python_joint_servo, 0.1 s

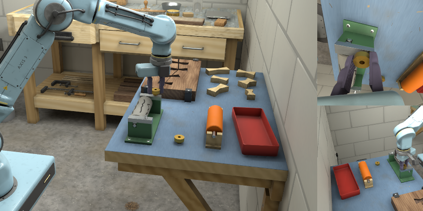R joints -40 30 -13 79 -17 85 67, 525 299 91, -1 0 -100, 90 43 -1, 27. Torso joints 370. Camera 683 -867 571, -12 90 -42, 99 15 3
arm.servo_j([-0.704, 0.530, -0.219, 1.384, -0.302, 1.483, 1.174])
arm.gripper.move(0.027)
torso.move(0.370)

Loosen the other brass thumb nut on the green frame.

arm.servo_j([-0.640, 0.521, -0.101, 1.391, -0.361, 1.469, 0.749])
arm.gripper.move(0.000)
